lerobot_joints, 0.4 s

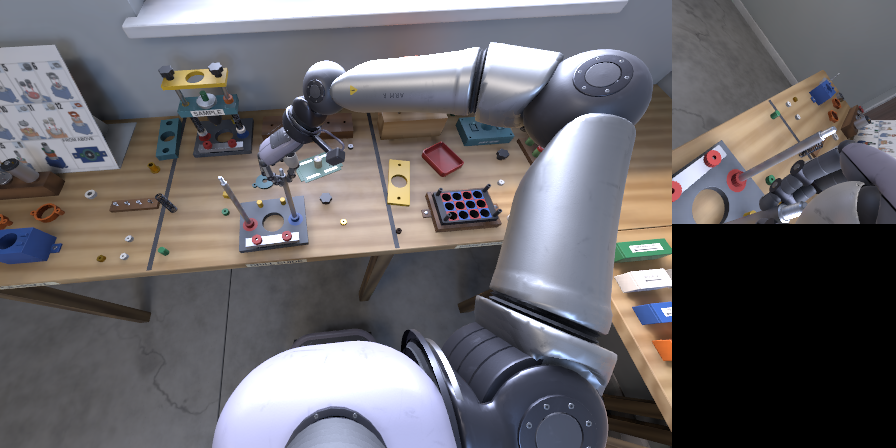R joints 117 28 62 99 139 44 132, 443 64 188, 0 -1 -100, -9 100 -1, 4, tips 13 30 104, 19 46 105, 5 47 105, -8 36 47. Torso joints 814. Base. Head -6 63. Camera 113 -8 617, 45 -4 -89, -10 -99 0
{"j1.pos": 116.6, "j2.pos": 27.5, "j3.pos": 62.0, "j4.pos": 99.0, "j5.pos": 139.1, "j6.pos": 44.1, "j7.pos": 132.4, "grip.pos": 5, "thumb_x.pos": 12.6, "thumb_y.pos": 29.9, "thumb_z.pos": 103.7, "index_x.pos": 19.3, "index_y.pos": 45.6, "index_z.pos": 104.6, "middle_x.pos": 5.4, "middle_y.pos": 47.2, "middle_z.pos": 105.5, "ring_x.pos": -8.2, "ring_y.pos": 36.4, "ring_z.pos": 47.0, "t1.pos": 814.3, "forward.pos": 0.0, "left.pos": 0.0, "turn_left.pos": 0.0, "pan.pos": -5.8, "tilt.pos": 62.9}

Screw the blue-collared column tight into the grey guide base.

{"j1.pos": 118.2, "j2.pos": 28.0, "j3.pos": 60.4, "j4.pos": 100.8, "j5.pos": 138.4, "j6.pos": 41.0, "j7.pos": 136.9, "grip.pos": 0, "thumb_x.pos": 13.5, "thumb_y.pos": 38.9, "thumb_z.pos": 100.7, "index_x.pos": 18.3, "index_y.pos": 41.2, "index_z.pos": 102.6, "middle_x.pos": 4.4, "middle_y.pos": 40.2, "middle_z.pos": 101.5, "ring_x.pos": -8.2, "ring_y.pos": 36.0, "ring_z.pos": 47.0, "t1.pos": 814.4, "forward.pos": 0.2, "left.pos": 0.0, "turn_left.pos": 0.0, "pan.pos": -5.7, "tilt.pos": 62.8}
